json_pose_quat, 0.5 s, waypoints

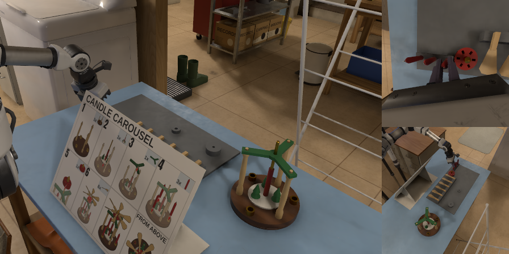R 691 425 85, 34 12 -93, 32 -95 0, 13. Base. Camera 199 -473 685, 60 57 -56, 71 -70 5
{"arm": {"position": [0.691, 0.425, 0.085], "rotation": [0.031, -0.971, -0.157, -0.179], "gripper": 0.013}, "base": [0.000, 0.000, 0.000]}

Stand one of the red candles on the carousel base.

{"arm": {"position": [0.699, 0.347, 0.150], "rotation": [0.025, -0.974, -0.139, -0.178], "gripper": 0.000}}
